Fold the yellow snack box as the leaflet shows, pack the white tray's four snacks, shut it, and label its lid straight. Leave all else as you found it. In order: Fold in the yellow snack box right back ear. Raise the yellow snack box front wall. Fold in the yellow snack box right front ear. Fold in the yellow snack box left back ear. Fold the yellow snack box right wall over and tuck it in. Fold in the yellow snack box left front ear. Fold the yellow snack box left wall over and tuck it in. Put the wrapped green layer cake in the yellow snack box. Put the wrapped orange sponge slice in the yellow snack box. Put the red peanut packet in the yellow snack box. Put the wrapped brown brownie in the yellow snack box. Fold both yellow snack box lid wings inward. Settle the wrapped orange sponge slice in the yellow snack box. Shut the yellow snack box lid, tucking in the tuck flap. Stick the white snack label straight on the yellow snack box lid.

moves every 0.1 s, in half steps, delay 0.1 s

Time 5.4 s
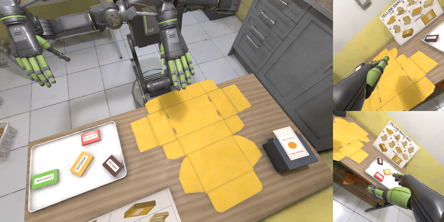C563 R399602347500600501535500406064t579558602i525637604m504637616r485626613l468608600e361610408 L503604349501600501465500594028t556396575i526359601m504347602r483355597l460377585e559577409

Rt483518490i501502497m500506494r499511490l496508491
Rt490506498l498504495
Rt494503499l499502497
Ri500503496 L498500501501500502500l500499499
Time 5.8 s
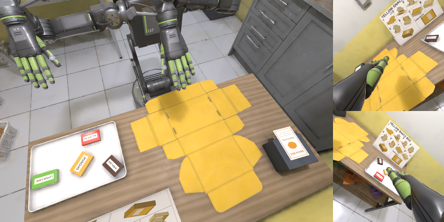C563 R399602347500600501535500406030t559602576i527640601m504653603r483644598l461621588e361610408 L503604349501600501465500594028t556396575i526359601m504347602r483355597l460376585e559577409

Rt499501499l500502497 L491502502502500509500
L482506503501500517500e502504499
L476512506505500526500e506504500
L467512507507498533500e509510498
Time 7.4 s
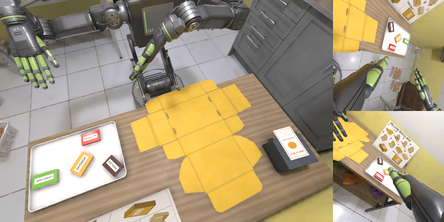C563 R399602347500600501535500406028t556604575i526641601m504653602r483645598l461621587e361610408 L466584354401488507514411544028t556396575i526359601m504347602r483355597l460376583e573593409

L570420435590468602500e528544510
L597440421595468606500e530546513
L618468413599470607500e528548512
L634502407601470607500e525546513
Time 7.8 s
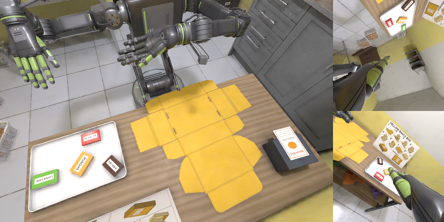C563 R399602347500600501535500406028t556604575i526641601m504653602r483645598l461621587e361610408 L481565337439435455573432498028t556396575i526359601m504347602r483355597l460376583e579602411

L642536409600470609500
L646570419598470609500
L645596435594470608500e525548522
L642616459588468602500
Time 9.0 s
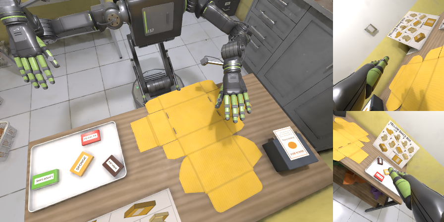C563 R399602347500600501535500406028t556604575i526641601m504653602r483645598l461621587e361610408 L560628320509585448516551585028t556396575i526359601m504347602r483355597l460376583e597627428

L557546562539462530500
L549540562536464527500
L541532560531468523500
L532528555528472518500
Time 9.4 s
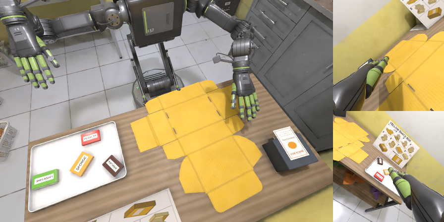C563 R399602347500600501535500406028t556604575i526641601m504653602r483645598l461621587e361610408 L574642336495598480477518596028t556396575i526359601m504347602r483355597l460376583e601627434

L528522547525476515500
L522516541521480512500
L517510534516484509500
L513506527511488505500
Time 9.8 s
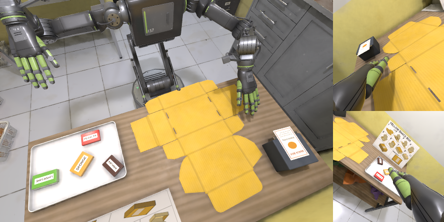C563 R399602347500600501535500406028t556604575i526641601m504653602r483645598l461621587e361610408 L579646345487599495461500592028t556396575i526359601m504347602r483355597l460376583e603627436

L508504517507492504500
L504502509
hold
hold
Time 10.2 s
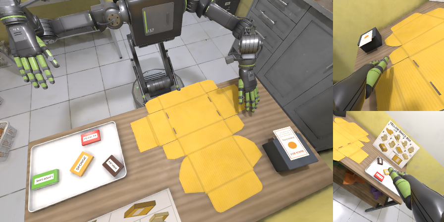C563 R399602347500600501535500406028t556604575i526641601m504653602r483645598l461621587e361610408 L581648349484599500455493589028t556396575i526359601m504347602r483355597l460376583e603627438

hold
hold
hold
L501496502
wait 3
R502498501
R501502498501502498500
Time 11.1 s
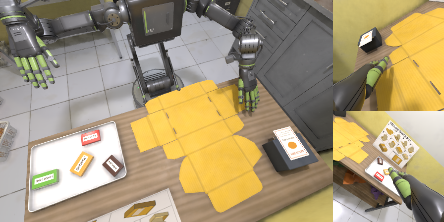C563 R399602347500600501535500406028t556604575i526641601m504653602r483645598l461621587e361610408 L581647349484599500455493589028t556396575i526359601m504347602r483355597l460376583e604627438

R500510494501504496500
R501518488504506493500
R502526480505506489500e505524491
R503536474506508487500e508536488
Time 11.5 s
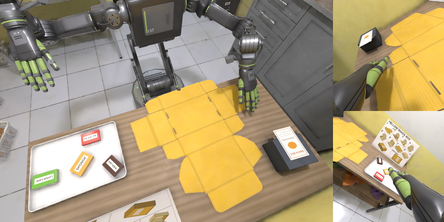C563 R399605344505600503532501405028t556604575i526641601m504653602r483645598l461621587e362613407 L581647349484599500455493589028t556396575i526359601m504347602r483355597l460376583e604627438

R509544467508510488500e511538482
R517552463510510486500e514538479
R527556458511510484500e520544474
R536562454511510484500e525546470
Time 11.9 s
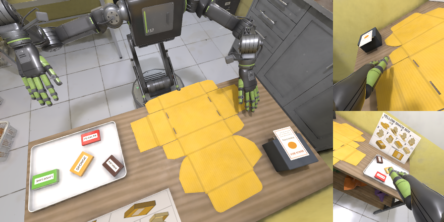C563 R401614338514599508526504404028t556604575i526641601m504653602r483645598l461621587e364619404 L581647349484599500455493589028t556396575i526359601m504347602r483355597l460376583e604627438

R549564452510508486500e531546465
R562564449510506486500e536544462
R577564449510504488500e544538454
R591560451510502493500e549532452
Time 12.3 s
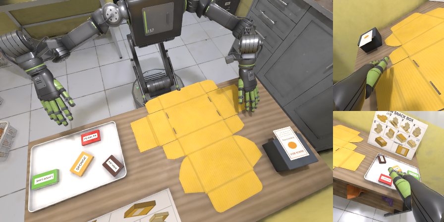C563 R411629327526595515521510403028t556604575i526641601m504653602r483645598l461621587e370629396 L581647349484599500455493589028t556396575i526359601m504347602r483355597l460376583e604627438

R602554454508502494500e554526449
R609546458505500497500e558520450
R616538464502496501500e562512449
R618530471499496504500e564506451
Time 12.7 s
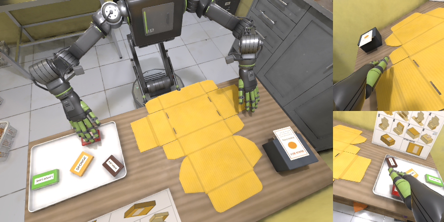C563 R433641316530593522521516404028t556604575i526641601m504653602r483645598l461621587e382635384 L581647349484599500455493589028t556396575i526359601m504347602r483355597l460376583e604627438

R617524477496496505500e561496455
R613516482494494507500e560488457
R608508487493494509500e561486461
R596504492491494510500e558480464
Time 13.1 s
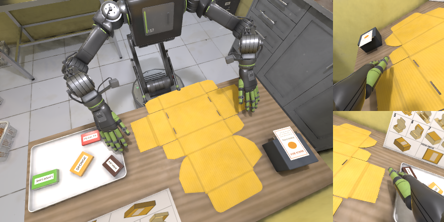C563 R458647310525594522525516404028t556604575i526641601m504653602r483645598l461621587e396634374 L581647349484599500455493589028t556396575i526359601m504347602r483355597l460376583e604627438

R587500495489494509500e550476470
R573498498489494509500e544480477
R561494498490496507500e538482482
R548494499490496506500e531484486
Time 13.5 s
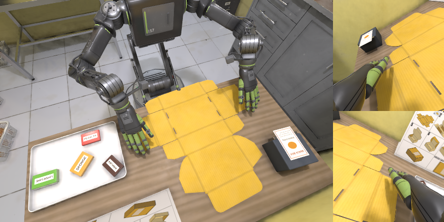C563 R479648308516597516529511405028t556604575i526641601m504653602r483645598l461621587e409628366 L581647349484599500455493589028t556396575i526359601m504347602r483355597l460376583e604627438

R535494500492496506500e524486490
R523496500e517486492
R512496501498500501500e509494496
hold
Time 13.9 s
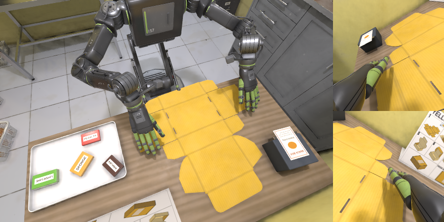C563 R486648307512599512530508405028t556604575i526641601m504653602r483645598l461621587e413626364 L581647349484599500455493589028t556396575i526359601m504347602r483355597l460376583e604627438

R499498504
hold
hold
hold
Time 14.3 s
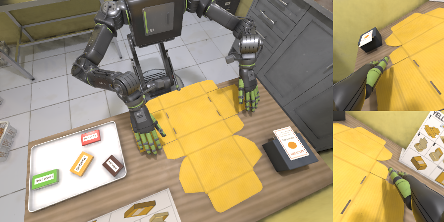C563 R486648307512599512530508405028t556604575i526641601m504653602r483645598l461621587e413626364 L581647349484599500455493589028t556396575i526359601m504347602r483355597l460376583e604627438

hold
hold
R499496504
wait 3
R496514499 L500514500
R494530498 L499530498502500501500
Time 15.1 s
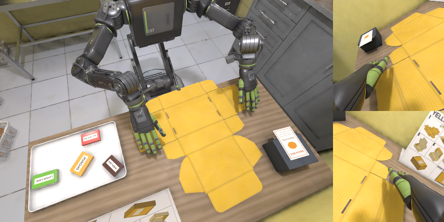C563 R486647307512599512530508405028t556604575i526641601m504653602r483645598l461621587e413626364 L581647349484599500455493589028t556396575i526359601m504347602r483355597l460376583e604627438

R494538498500502500500 L497538495
R496538499 L495536495500502500500
R498534501 L498534499
R498528506 L499528504
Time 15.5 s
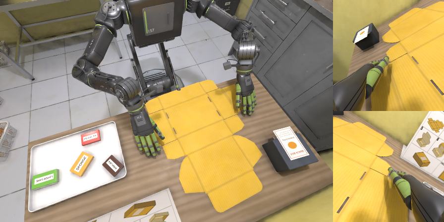C563 R485655307512599512529508405028t556604575i526641601m504653602r483645598l461621587e412629366 L580655348483599501456492589028t556396575i526359601m504347602r483355597l460376583e603630438

R495516511 L496522513
R493508517 L493518519
R492504523r499499501 L492514523m500503504r499503503
R488504528 L490510526i500498497r499504505
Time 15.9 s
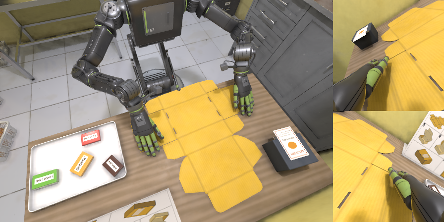C563 R484659309512599510529506405029t556604575i526641601m505656599r483646596l461621587e409632367 L580658349485599498456495590032t556396575i526358599m505342596r483352594l460376583e604633441

R485502537502502501500m500497504r499498502 L487508532i500498497m499505507
R481502545 L485508537507500504500m499506508r499504505
R480502550504502501500m499496505r499498503 L484510541507502504500i500498496m499507509r499506507
R478502554m499495506 L484510543i501498496m498510512
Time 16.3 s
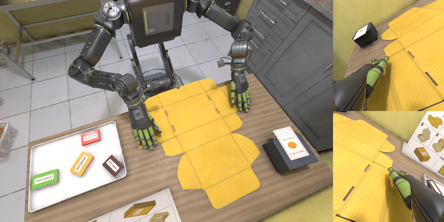C563 R481659317512599509528505404029t556604575i526641600m505656599r482646596l461621587e402633370 L577658355485599498456495590032t556396575i526358598m505342596r483352594l460376583e606633446

R478504554504502501500r500497503 L484510541507502504500i501498496m498511512r499507508
R480504548i501503496m499495506r500496504 L485510539i501498495m498511513r499507508
R486504535506502502500r500497503e481496509 L487510532i500498496m498511512r499507508
R491504524r500498502e488496505 L492512523i500498497m498511512r499507508
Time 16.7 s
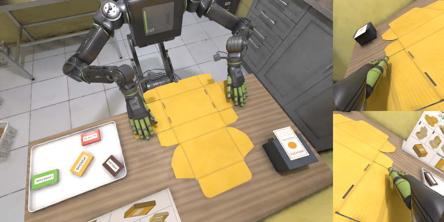C563 R477659326513599509527505404029t556604575i526641600m505655601r482645597l461621587e396633373 L575658362485599497458496591032t556396575i527356597m505344598r482354596l460376583e607634450

R496504515m499495506e493496502 Li500500501m499512512
Rm499494506 Lm498511511
Rr500498502 Lm498511512r499506506
Lm498512512
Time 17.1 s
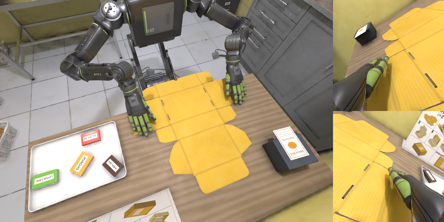C563 R476659329513599509527505404029t556604575i527641600m505655601r482645597l461621587e395632374 L574657364486599497458497591031t556396575i527356596m505345600r482355597l460376583e608634451

R499502502504498501500l499502497 L493508509509502505500
R501484482499488498500 L484478506505508505500r500506506
R501470459491476495500m499494506 L470448502501516504500m499512511
R496480447484462491500m500498502r500501499 L448448500491530502500m501508507r501501501
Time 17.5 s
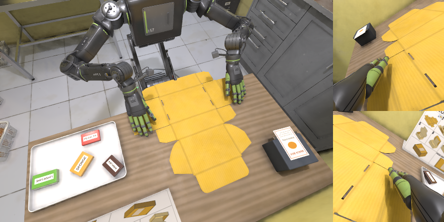C563 R476657326513599508533503406027t556604575i527641600m504650606r482643599l460621587e394631374 L572654364485599498462496592027t556396575i527356596m503354609r481360602l460376583e608632449

R491498445478454490500m501503497 L431466503481542501500m501495495r501496496
R488510447477452487500m501505496 L421478507477546500500m501492493r500495495e500506506
R491512445475452487500m501504496r500501499 L421482507477548500500m501492492r500496496e499506504
R491514443474452489500 L422484505477548500500m501495495r500498498
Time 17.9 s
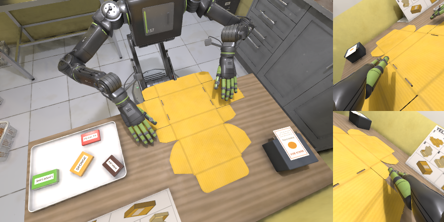C563 R475656315518598499559488420028t556604575i527641600m504652604r482644598l460621587e391632376 L559647364484598490487508599027t556396575i527356596m504352607r482357600l460376583e608633449

R491514443474450489500m500501498 L422484505475548499500m501497497
R489514445474450489500m500503497 L421484507475548499500m500498498
R489514445474452489500m500503497 L421484507477548500500
R490512447476454489500 L426484504477544500500
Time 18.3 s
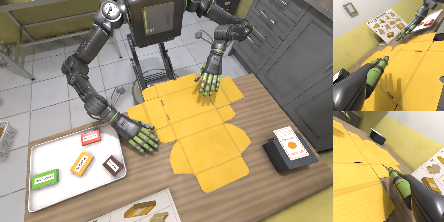C563 R473660302529595490582470451028t556604575i527641600m505652604r482645597l460621587e395636375 L541644365480596479524526594030t556396575i527356596m505347602r482355598l460376583e606635448

R491512450476456489500m500502498 L431486503477542500500
R494510461479464492500 L445488505482534499500
R496506476485474496500 L459490505487526501500
R494502484488480497500 L467492505489520501500
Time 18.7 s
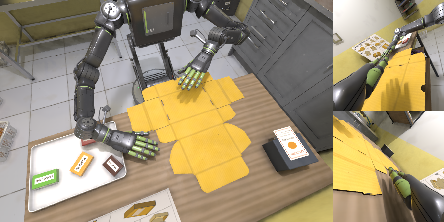C563 R472663290541590486589457487029t556604575i527641600m505655601r482645597l460621587e412636367 L525641366473592470553540575030t556396575i527356596m504347602r482355598l460376583e603638444

R494502486488480497500m500499501 L470492504492518500500
R497502487488480497500 L470492504492518500500
R500502494492488498500m500499501 L481494503494514500500
Rm500499501 L493498502
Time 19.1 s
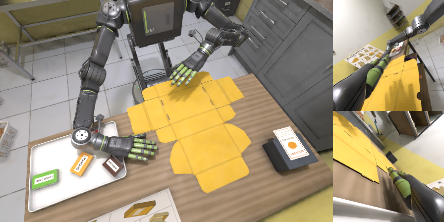C563 R471664287547587486588453504029t556604575i527641600m505654601r482645597l460621587e423628363 L518639366469590468562545564030t556396575i527356596m504347602r482355598l460376583e601639441

hold
hold
hold
Lt507505502i499504504m500501501
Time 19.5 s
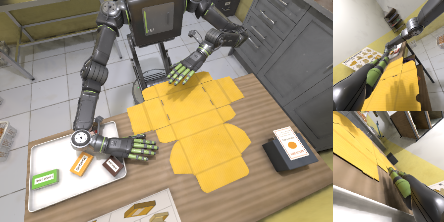C563 R471664287547587485588454505028t556604575i527641600m505653602r482645597l460621587e423628363 L518639366468589468563545563030t556396575i527356596m504347602r482355598l460376583e601639441

Lt521526516i498514514m501510509r501516513l501505505
Lt518556535i498522520m501524518r503561522l505535520
Lt489582545i498528520m502534518r506596495l514573508
Lt443591534m501535513r507583455l517576475
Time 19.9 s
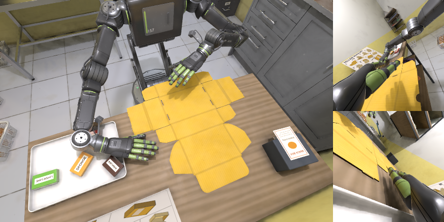C563 R471664287546587485589454504028t556604575i527641600m505653602r482645597l460621587e423628363 L518639366468589469563545563050t577432598i525372613m505364615r485395619l463397599e601639441

Lt444564516i499516508m501524507r500543449l511549460
Lt467530502r501509471l507514470
Lt491513497m500504501l504501490
L499500502t493505498r501500498l501500496
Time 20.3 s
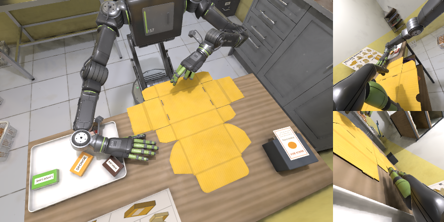C563 R471664287546587485589454504028t556604575i527641600m505653602r482645597l460621587e423628363 L518639366468589469563545563096t522508625i524394624m506393626r490460569l478462564e601639441

R501496502500498500500 L497520503r500500498l501499496
L493544504500498500500
L495548505r500500499
L497536503
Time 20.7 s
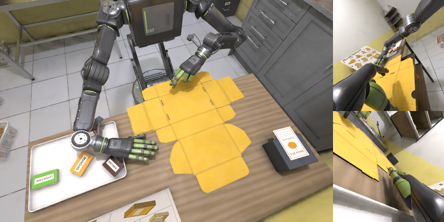C563 R471664286547587486588454505028t556604575i527641600m505653602r482645597l460621587e425626362 L517646366468589468563545564096t515512623i524394624m506394625r490460567l479461560e601642442

R498496506500498500500 L499530502t501500500
R503496505 L499528502
R532498503 L499518502
R568498503
